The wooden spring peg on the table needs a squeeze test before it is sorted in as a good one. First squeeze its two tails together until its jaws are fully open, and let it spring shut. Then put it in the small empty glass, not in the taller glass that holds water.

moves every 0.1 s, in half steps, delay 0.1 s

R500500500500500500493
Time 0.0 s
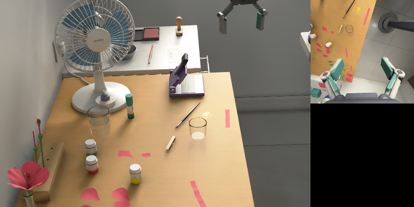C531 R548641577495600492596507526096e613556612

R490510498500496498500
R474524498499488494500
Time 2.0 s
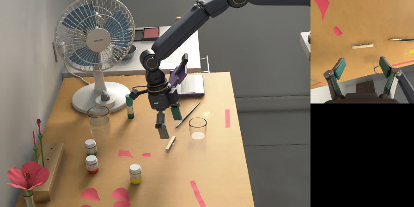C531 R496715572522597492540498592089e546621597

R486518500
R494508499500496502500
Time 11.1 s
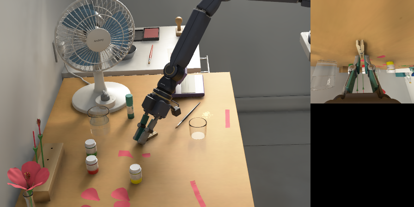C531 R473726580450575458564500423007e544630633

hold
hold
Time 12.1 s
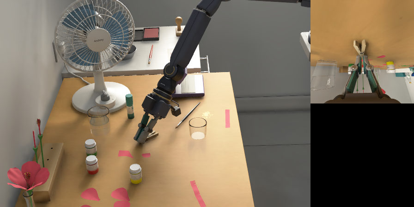C531 R473726580450575458564500423004e544630633

hold
hold
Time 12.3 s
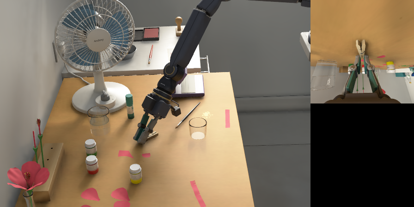C531 R473726580450575458564500423012e544630633

hold
hold
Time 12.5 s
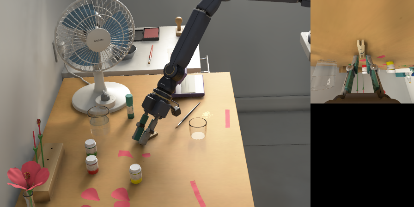C531 R473726580450575458564500423023e544630633

R513498510
R534496528
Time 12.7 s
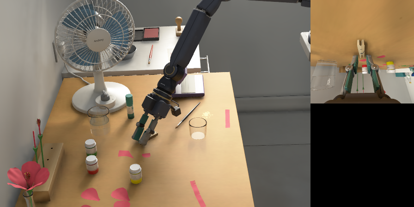C531 R473726580450575458564499423023e544629635

R548496542
R553502545
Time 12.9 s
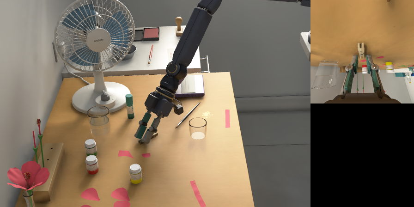C531 R477726584450575458564500423023e546628642

R543504535
R523504520
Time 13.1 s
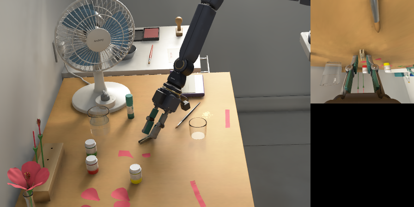C531 R483726588450575458564500423023e549628649

R509502508
hold
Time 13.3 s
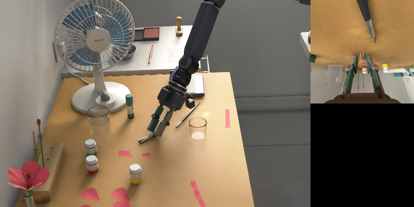C531 R485726590450575458564500423023e549628650

hold
hold
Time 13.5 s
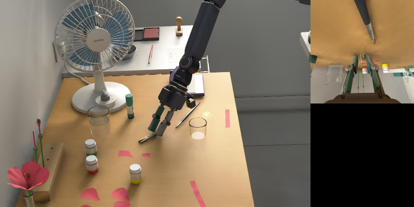C531 R485726590450575458564500423023e549628650

R500500500500500500485
hold
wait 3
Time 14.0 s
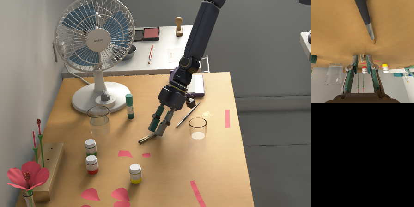C531 R485726590450575458564500423023e549628650

hold
hold
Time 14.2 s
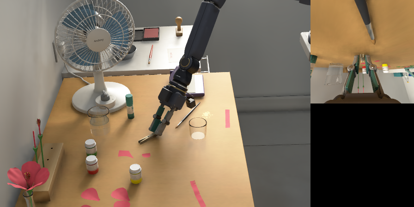C531 R485726590450575458564500423011e549628650

hold
R500500500500500500495
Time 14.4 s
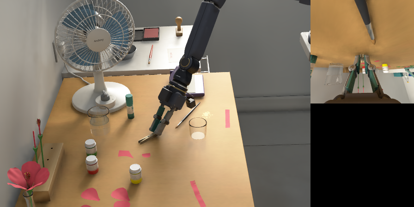C531 R485726590450575458564500423011e549628650

hold
R500490500508494503500
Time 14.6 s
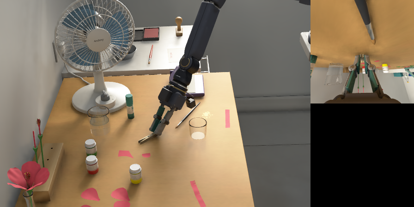C531 R485726590450575458564500423011e549628650

R500470502517486509500
R503448507530474513500
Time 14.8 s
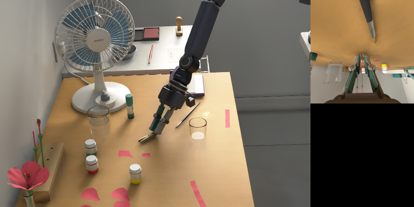C531 R485723590449576459568506427011e549624648

R511430510544464517500
R519422509552456518500
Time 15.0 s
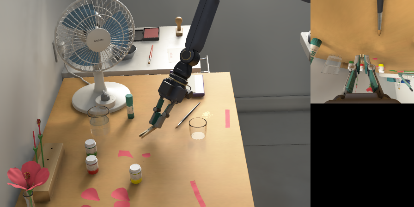C531 R486716591449579465576522439011e550612642

R525422508554452519500
R534428505554452517500e536394402
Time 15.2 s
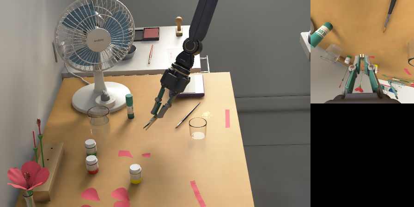C531 R489707592449581472583538459011e552599633

R540438502552452515500e543406396
R542446501553452511500e549422395
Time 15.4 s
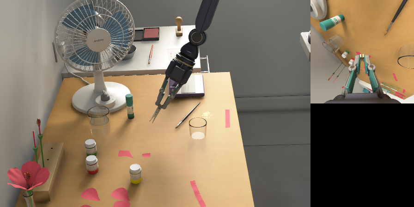C531 R493700593448583479586549483011e557589622

R545452497555450509500e553436395
R548462494556450507500
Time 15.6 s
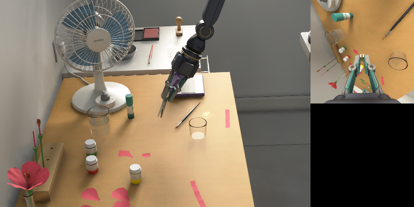C531 R498695592449585486584553510011e563582612

R550470490556450505500
R549480486554450503500
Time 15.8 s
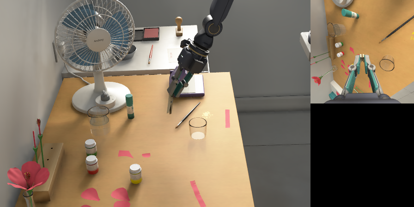C531 R504691591449586494579550537011e569578600

R546488481555450501500
R540498476555450497500
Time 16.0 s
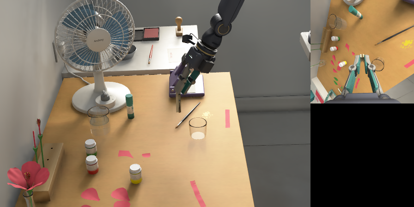C531 R509690589449586501569541560011e576577589

R535510473556450495500
R527516472549454496500
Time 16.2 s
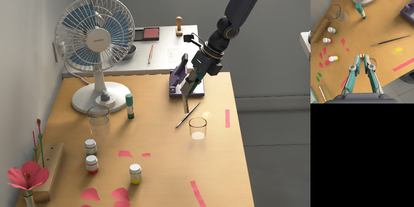C531 R513691586449586509556525579011e581579577

R518516475539462494500
R511516482529472495500
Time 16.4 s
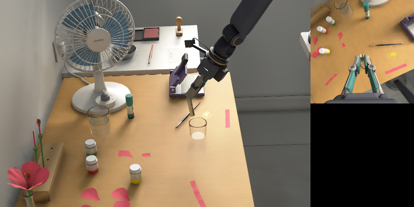C531 R515693584449585515544511589011e586583568

R506514487521482497500
R501510492512490498500
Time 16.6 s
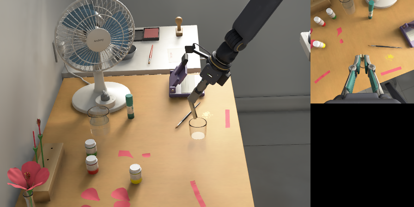C531 R515694582449584518537503593011e588586564

R501504496506494499500
R500502498
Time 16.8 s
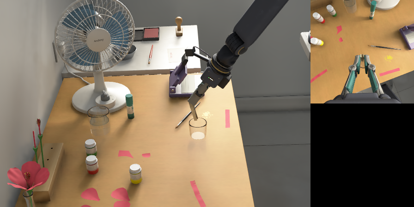C531 R515695582449584519535500594011e588587562

hold
hold
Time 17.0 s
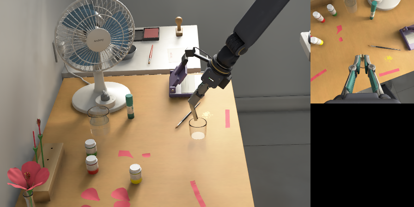C531 R515695581449584519535500594011e588587562

hold
R506520499
R512542500
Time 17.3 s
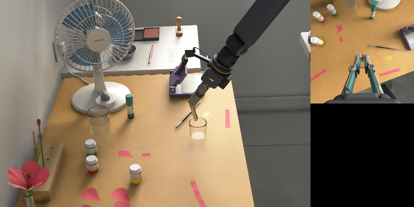C531 R515695581449584519535500594011e588588561

R512550500
R510550500
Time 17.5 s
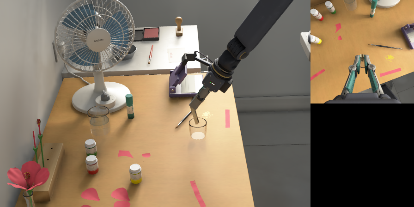C531 R517701581449584519535500594011e586592559

R508542499
R506528501
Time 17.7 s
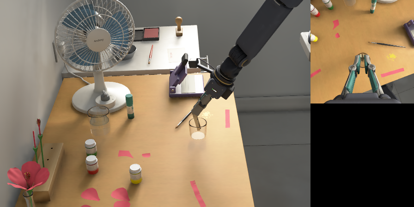C531 R518706581449584519535500594011e585596557

R502516498
R500508500500500498517
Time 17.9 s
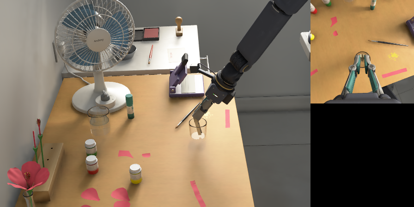C531 R518709581449584519535500594011e585598556

R500502500
R500500500500500500500
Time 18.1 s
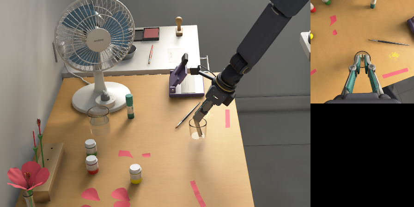C531 R518709581449584519535500594011e584598556

hold
R500500500
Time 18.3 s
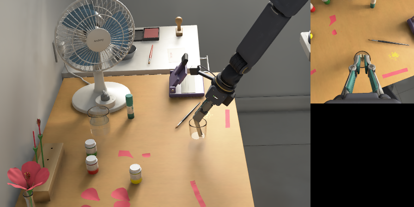C531 R518709581449584519535500594011e584598556

hold
hold
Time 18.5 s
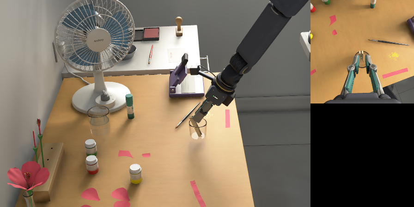C531 R518709581449584519535500594024e584598556

hold
hold
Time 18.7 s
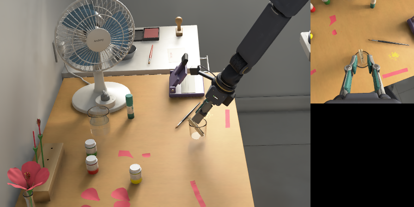C531 R518709581449584519535500594028e584598556

hold
R502482500500500500540
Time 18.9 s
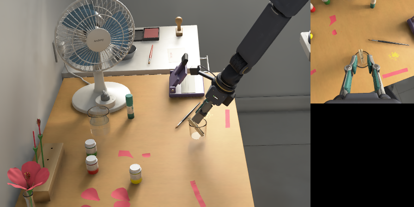C531 R518709581449584519535500594028e584598556

R502466498500500500540
R504466499500500500540e511464518
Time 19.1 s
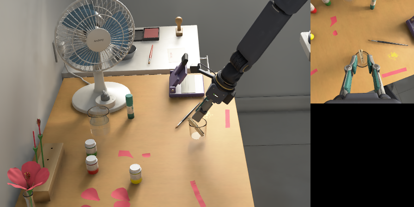C531 R519706581449584519535500594028e586595557

R504470499500500500540e507466521
R506470499500500500540e509468520
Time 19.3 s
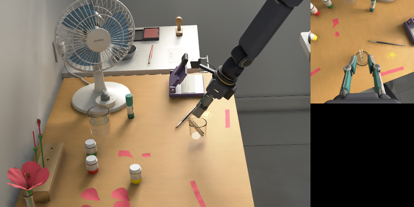C531 R519702581449584519535500594037e587591560

R507470497500500500540e511470518
R507472497500500500540e511472518
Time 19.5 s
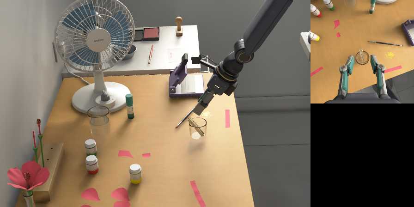C531 R520699581449584519535501594054e588588562

R509468495500500500540e512468524
R513462496500500500533e510456540
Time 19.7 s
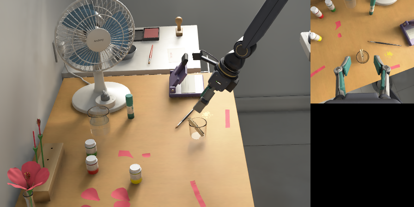C531 R521695580449584518535501594072e589584564

R515458496e503450555
R515458496502500498500e500452563
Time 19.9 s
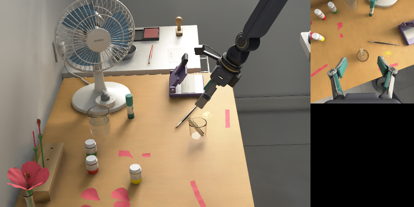C531 R523691580449584518535501594089e590578570

R515460496e500458561
R511468498e503470547
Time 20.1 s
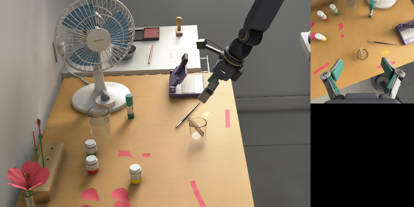C531 R524686579449584519535500594096e590574577

R504484499e500486524
hold
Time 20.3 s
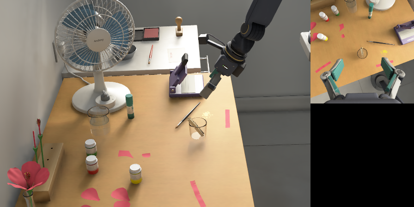C531 R525684579449584519535500594096e590572580

hold
hold
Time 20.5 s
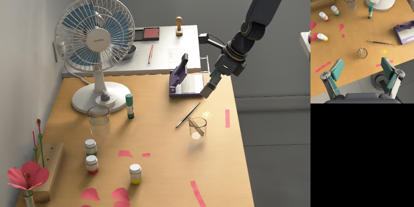C531 R525684579449584519535500594096e590572580

hold
hold
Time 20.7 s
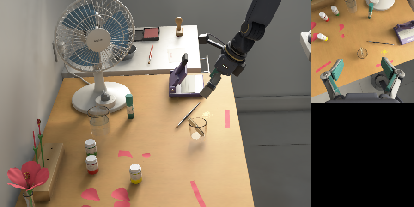C531 R525684579449584519535500594096e590572580

hold
hold
